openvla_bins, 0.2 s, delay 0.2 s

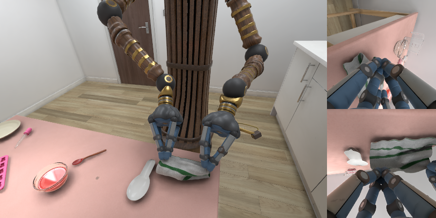R 6 157 546, -1 93 -37, 51 -31 -80, 0, tips 0 -10 182, 10 -1 184, -2 10 183, -11 0 184. L 145 175 502, -41 88 -24, 46 -3 -89, 0, tips 0 10 183, 11 1 184, 0 -7 182, -11 1 181. Camera 1309, -7 -82 -56

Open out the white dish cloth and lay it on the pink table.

123 136 115 128 128 128 0 128 128 128 128 128 128 128 128 128 128 128 128 124 136 115 128 128 128 0 128 128 128 128 128 128 128 128 128 128 128 128
